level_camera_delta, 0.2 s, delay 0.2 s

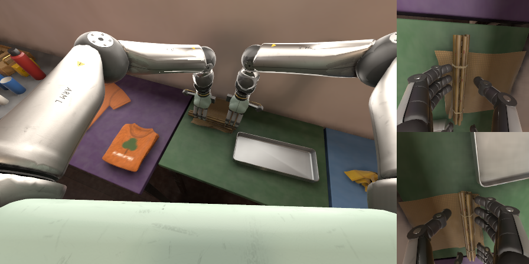R 171 588 440, -2 100 -2, -40 -3 -92, 44, tips 0 -31 144, 23 31 146, 0 30 147, -23 30 146. L 27 598 491, 4 99 11, 38 -11 92, 41, tips 0 30 145, 23 -29 147, 0 -29 147, -23 -29 147. Base. Camera 656, 0 85 53, 100 0 0

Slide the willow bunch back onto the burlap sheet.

R487510502500500500496t500501500i500498500m500498500r500499500 L487504502483500506501t500501500i500500500m500500500r500500500 B500500500
